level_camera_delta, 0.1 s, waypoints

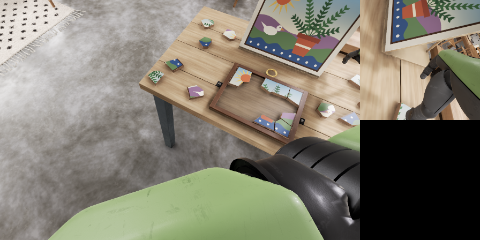R 638 495 449, 25 96 15, -47 -1 88, 46, tips 15 5 125, 15 88 126, 7 43 74, -10 41 66. Base. Head -17 64. Camera 545, 0 90 44, 100 0 0

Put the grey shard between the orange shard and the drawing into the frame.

R501503504500500500501t500500500i500500500m500500500r500500500 B550498437 E497500
